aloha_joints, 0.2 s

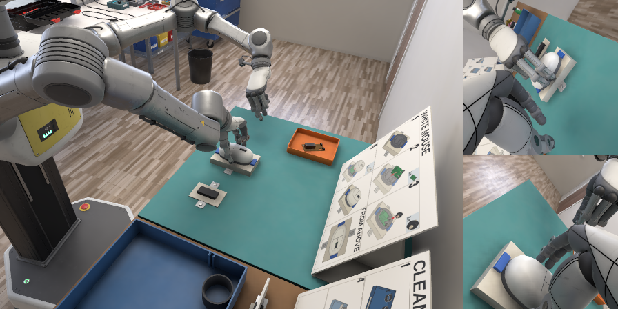R joints 120 30 -131 93 1 6 104, 645 104 44, 26 -3 -97, 20 98 2, 70, tips 12 8 134, 26 95 136, 7 95 136, -11 44 69. L joints 85 72 -92 77 -31 55 71, 698 266 88, 40 -12 -91, 20 98 -4, 8, tips 16 -33 135, 17 -68 136, 7 -47 80, -11 -43 71. Torso joints 530. Base. Camera 782 -653 661, -15 76 -64, 97 23 5
[1.477, 1.253, -1.602, 1.346, -0.541, 0.960, 1.243, 0.08, 0.016, -0.033, 0.135, 0.017, -0.068, 0.136, 0.007, -0.047, 0.080, -0.011, -0.043, 0.071, 2.087, 0.527, -2.281, 1.625, 0.021, 0.106, 1.814, 0.68, 0.012, 0.008, 0.134, 0.026, 0.095, 0.136, 0.007, 0.095, 0.136, -0.011, 0.044, 0.069, 0.530, 0.000, 0.000, 0.000]

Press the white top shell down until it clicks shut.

[1.477, 1.253, -1.602, 1.347, -0.541, 0.960, 1.243, 0.08, 0.016, -0.032, 0.135, 0.016, -0.068, 0.136, 0.007, -0.047, 0.080, -0.011, -0.044, 0.070, 2.108, 0.533, -2.285, 1.627, 0.028, 0.121, 1.819, 0.64, 0.012, 0.010, 0.134, 0.026, 0.092, 0.136, 0.007, 0.093, 0.136, -0.011, 0.044, 0.070, 0.530, 0.000, 0.000, 0.000]
